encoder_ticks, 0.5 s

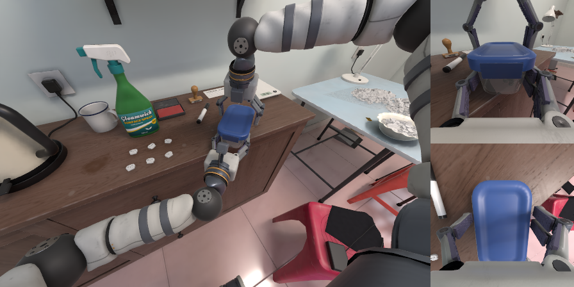R joints 148 46 53 101 -79 -79 -88, 465 -285 60, 14 -16 -98, -71 -70 2, 110. L joints 73 1 88 100 -33 53 83, 415 -235 27, 71 -71 -3, -71 -71 0, 78. Torso joints 386. Camera 132 -35 348, 63 -30 -72, -44 -90 0
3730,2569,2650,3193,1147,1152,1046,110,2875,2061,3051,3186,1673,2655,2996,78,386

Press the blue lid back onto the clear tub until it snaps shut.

3779,2552,2627,3348,1050,1165,1217,110,2874,2061,3051,3185,1673,2654,2997,69,386
